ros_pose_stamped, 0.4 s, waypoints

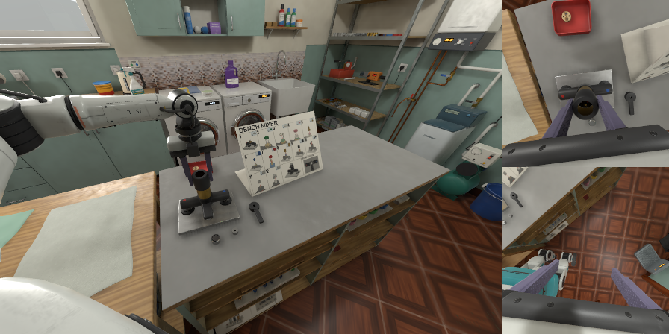R 290 -332 431, 0 0 -100, 0 -100 0, 128. L 489 361 158, 0 0 -100, 66 -75 0, 56. Base. Head 22 38. Camera 150 33 553, 73 30 -61, 38 -93 0
right_pose: {position: {x: 0.2902, y: -0.3321, z: 0.4308}, orientation: {x: -1.000, y: 0.001, z: 0.000, w: 0.000}}
right_gripper: {position: 0.1280}
left_pose: {position: {x: 0.4888, y: 0.3611, z: 0.1579}, orientation: {x: 0.936, y: 0.351, z: -0.001, w: 0.000}}
left_gripper: {position: 0.0555}
base: {forward: 0.0000, left: 0.0000, turn_left: 0.000}
head: {pan: 0.389, tilt: 0.662}

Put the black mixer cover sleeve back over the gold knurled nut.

left_pose: {position: {x: 0.4888, y: 0.3611, z: 0.1482}, orientation: {x: 0.936, y: 0.351, z: 0.000, w: 0.000}}
left_gripper: {position: 0.0469}
base: {forward: -0.0001, left: 0.0000, turn_left: 0.000}
head: {pan: 0.387, tilt: 0.662}
